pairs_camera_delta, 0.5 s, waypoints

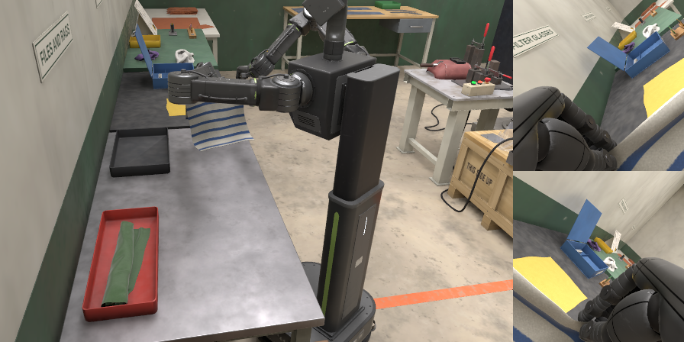R -74 -379 1864, -27 61 74, -46 -76 46, 0, tips 13 32 105, 22 41 105, 5 42 105, -8 36 47, -18 35 43. L -262 -325 1760, -25 62 75, 46 75 -47, 0, tips 12 -31 106, 20 -42 106, 5 -44 106, -8 -36 47, -18 -35 42. Base. Camera 822, 3 -87 -49

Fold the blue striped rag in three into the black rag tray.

R: position x=+10 y=-115 z=-11 rotation rx=+12.3 ry=-15.7 rz=+1.1 thumb thumb_x=+1 thumb_y=+15 thumb_z=-6 index index_x=-4 index_y=-9 index_z=-3 middle middle_x=-1 middle_y=-5 middle_z=-2 ring ring_x=+0 ring_y=-1 ring_z=+1 little little_x=+0 little_y=+0 little_z=+0 | L: position x=+41 y=-95 z=-50 rotation rx=+12.7 ry=-16.6 rz=+1.1 thumb thumb_x=+2 thumb_y=-18 thumb_z=-6 index index_x=-2 index_y=+9 index_z=-3 middle middle_x=+0 middle_y=+8 middle_z=-4 ring ring_x=+0 ring_y=+1 ring_z=+1 little little_x=+1 little_y=+1 little_z=+1 | base forward=+0 left=+0 turn_left=+0.0
